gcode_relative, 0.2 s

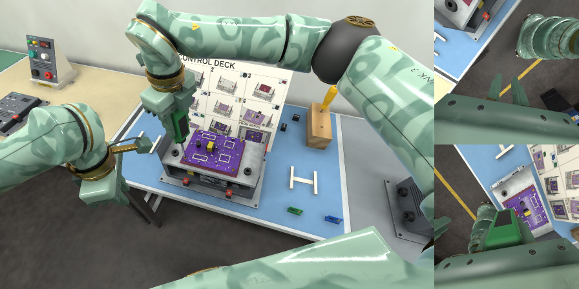R 450 -4 288, 1 0 -100, 67 -74 1, 42. L 331 143 223, -2 1 -100, -100 1 2, 22. Base. Camera 111 -18 646, 58 -14 -80, -24 -97 0

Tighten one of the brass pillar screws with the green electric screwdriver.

T1 G91 G1 X1.1 Y0.9 Z9.4 A0.3 B-0.2 C0.7 S31.4
